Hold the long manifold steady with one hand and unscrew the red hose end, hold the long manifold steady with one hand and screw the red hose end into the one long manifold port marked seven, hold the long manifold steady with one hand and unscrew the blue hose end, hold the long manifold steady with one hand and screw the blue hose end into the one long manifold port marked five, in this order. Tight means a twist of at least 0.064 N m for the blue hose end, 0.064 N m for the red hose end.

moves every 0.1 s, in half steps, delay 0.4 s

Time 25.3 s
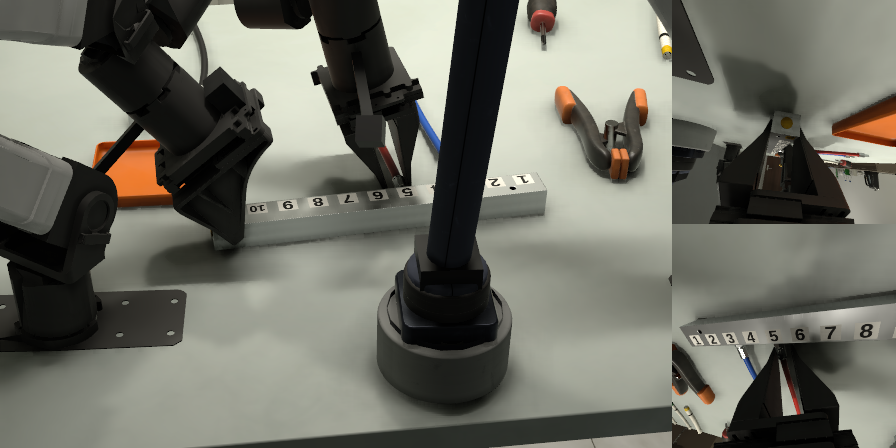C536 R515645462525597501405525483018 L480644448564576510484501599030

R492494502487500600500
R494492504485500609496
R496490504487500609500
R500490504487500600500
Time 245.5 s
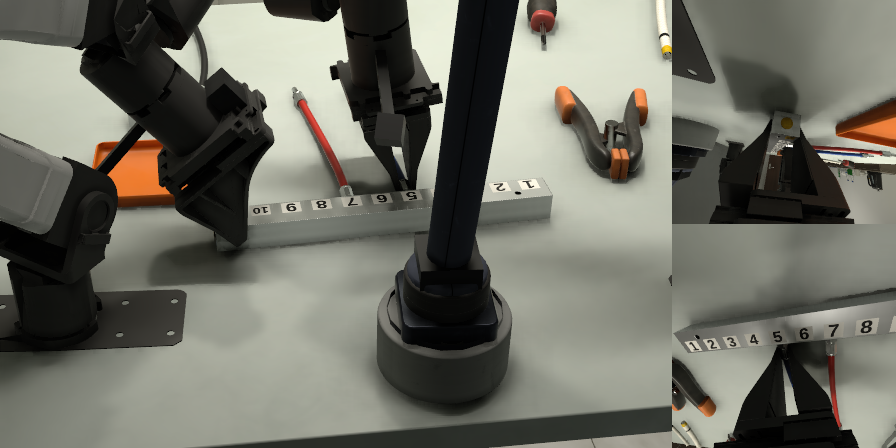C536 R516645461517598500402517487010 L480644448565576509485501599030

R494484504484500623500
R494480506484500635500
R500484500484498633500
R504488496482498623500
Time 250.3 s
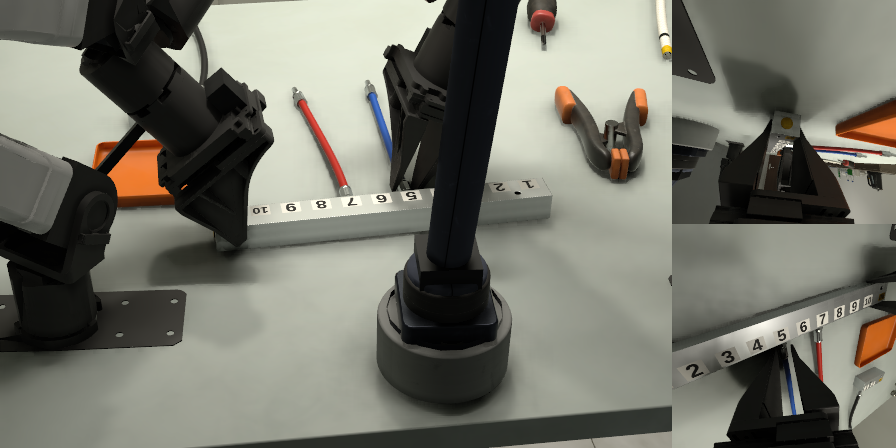C536 R515643461446583489417445490018 L480645448565576508485501599030

hold
hold
R500502496503500484489
R498498496508500464500
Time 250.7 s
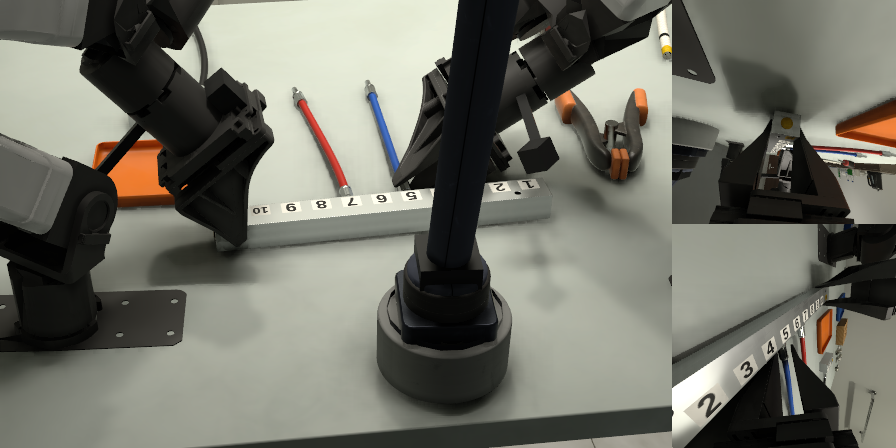C536 R515643461413548484453412494018 L480645448565576509485502599030

R498494498513498433500
R502498496517498405500
R504502494520498381496
R508506492520498367500
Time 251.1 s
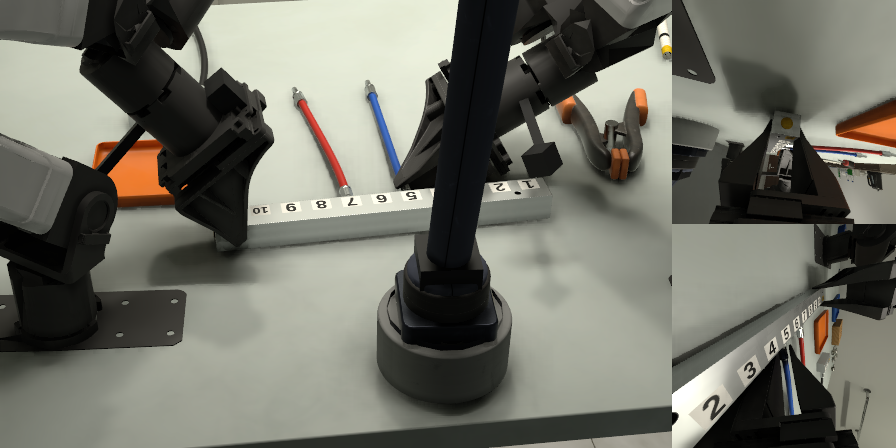C536 R515643461413548484453412494011 L480644448565576509485501599030

R510506492520496367500
R512506491518496373500
R510504490515496397500
R508502490512496424500
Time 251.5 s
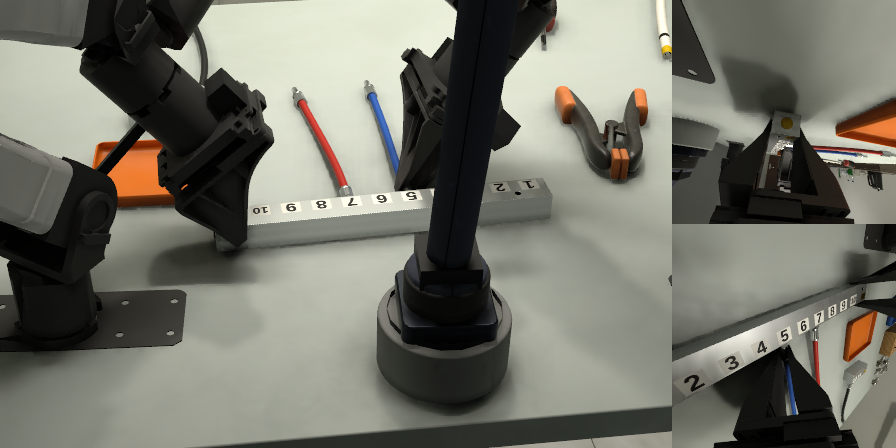C536 R515644461447584489416446489010 L480645448565576508486501599030

R504500492503498472500
R500498494495498518510
R496498494487498563508
R494494494483498597500
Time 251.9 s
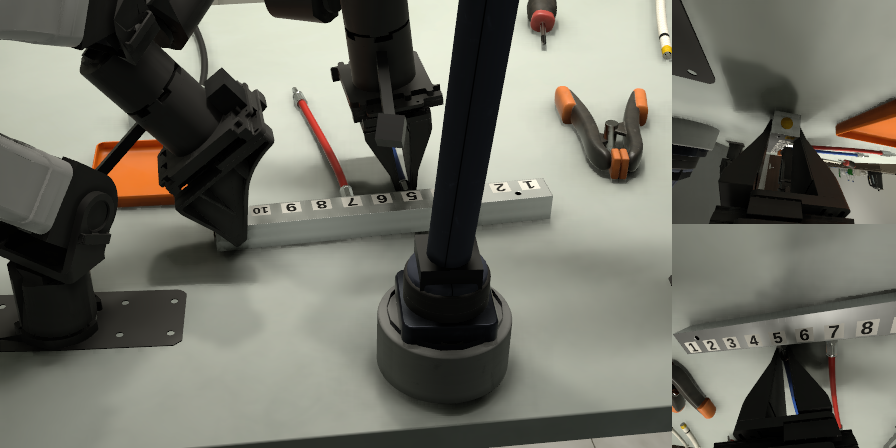C536 R516645461518598499402517487010 L480644448565576509485501599030

R496488502482500623500
R496482504484500633500
R500484500484500633500
R504486496484498623500
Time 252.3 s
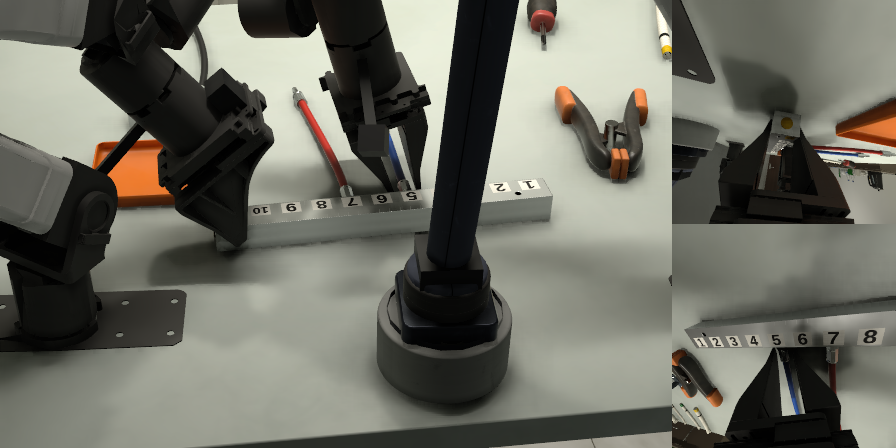C536 R517645460517598498402517486019 L480644448565576509485501599030

R506492496485498599500
R508496494491498570500
R500494498499498528500
R496496498507498484489
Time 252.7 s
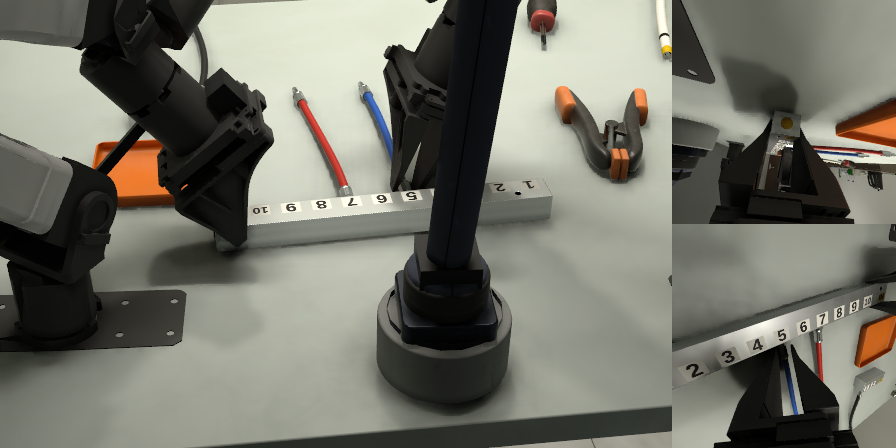C536 R515643461446583489417445490018 L480645448565576508486501599030

R498500496511498440500
R500502494514498407500
R502506492518498381500
R506510490520498367500
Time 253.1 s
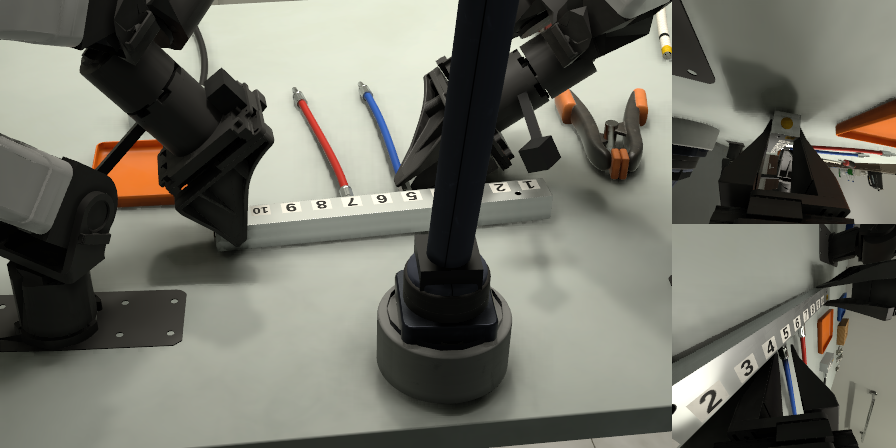C536 R515642461415550485450414493018 L480645448565576508485501599030

R509512488518498365496
R511510488518496373500
R511508488515496397500
R509506488510496424500
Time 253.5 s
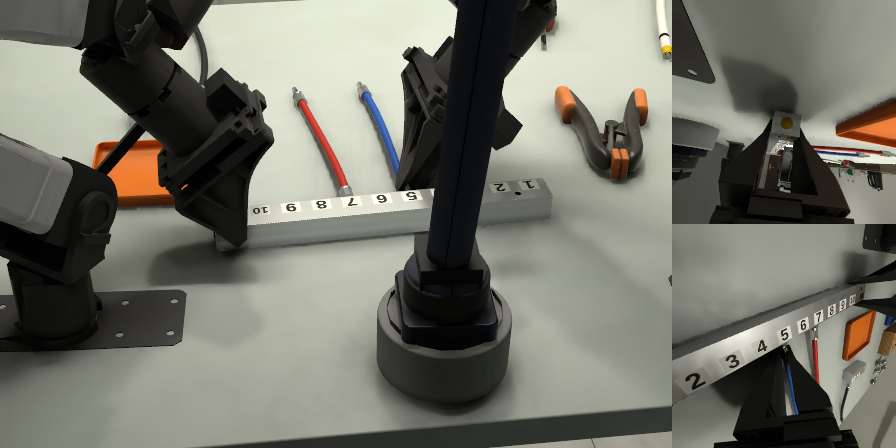C536 R515644461446584489417445489010 L480644448565576508486501599030

R506504490501498472500
R500502494493498518510
R498502494487498561508
R496498494483498595500
